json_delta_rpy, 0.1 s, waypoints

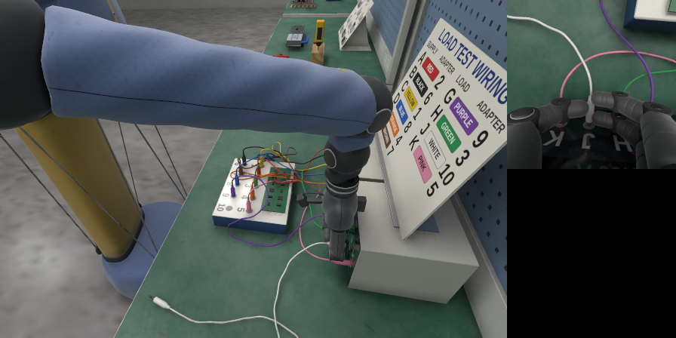R 789 -517 851, 4 -2 -100, 17 99 -2, 3, tips 0 -15 159, 15 9 160, -15 11 161. Base. Camera 640 -906 1416, -5 76 -65, 100 2 -5

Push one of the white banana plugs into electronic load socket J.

{"arm": {"position": {"x": 12.0, "y": -1.7, "z": 0.0}, "rotation": {"roll": 0.2, "pitch": 0.9, "yaw": -0.2}, "grip": 0.00, "thumb": {"thumb_x": 0.0, "thumb_y": 12.1, "thumb_z": -8.1}, "index": {"index_x": 0.0, "index_y": -9.8, "index_z": -5.9}, "middle": {"middle_x": 0.0, "middle_y": -10.8, "middle_z": -6.0}}}
